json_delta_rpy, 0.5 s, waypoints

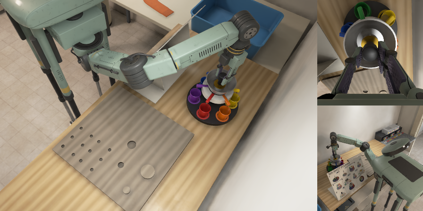R 697 309 1083, 0 -1 -100, 99 -10 0, 32. Base. Camera 958 -302 1826, -37 37 -85, 67 74 4

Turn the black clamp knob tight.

{"arm": {"position": {"x": 0.6, "y": -0.1, "z": 0.3}, "rotation": {"roll": 0.1, "pitch": -0.6, "yaw": -63.2}, "grip": 0.19}, "base": {"forward": 0.1, "left": -0.1, "turn_left": 0.0}}
